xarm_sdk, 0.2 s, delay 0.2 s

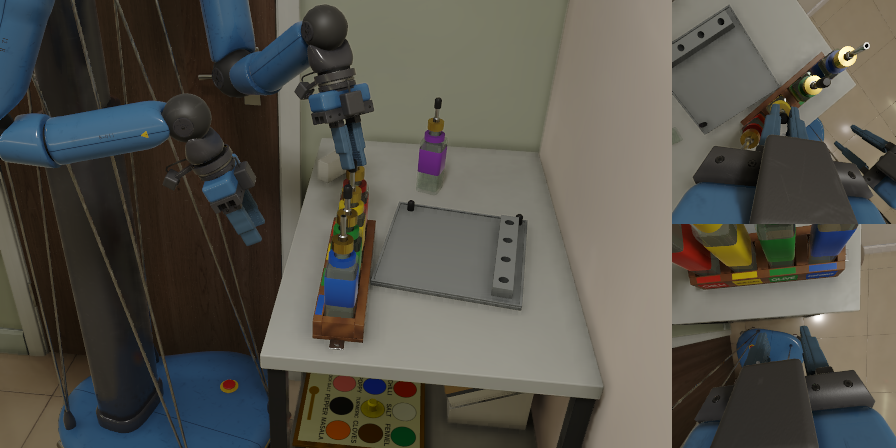R 311 -131 129, 40 14 -91, 32 -95 0, 45. L 451 -19 231, 34 -25 -91, -60 -80 0, 14. Base. Camera 771 -1067 807, -26 80 -54, 94 33 2
right.set_servo_cartesian([311.1, -131.4, 129.4, 180.0, -25.2, 18.8])
right.set_gripper_position(406)
left.set_servo_cartesian([450.6, -19.4, 231.2, -179.9, -24.9, -37.3])
left.set_gripper_position(126)
base.move(0.0, 0.0, 0.0)

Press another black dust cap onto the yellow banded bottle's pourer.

right.set_servo_cartesian([311.1, -131.2, 129.4, 179.9, -25.2, 18.8])
left.set_servo_cartesian([450.5, -18.9, 220.8, -179.9, -24.9, -37.3])
left.set_gripper_position(50)
base.move(0.2, -0.2, 0.0)
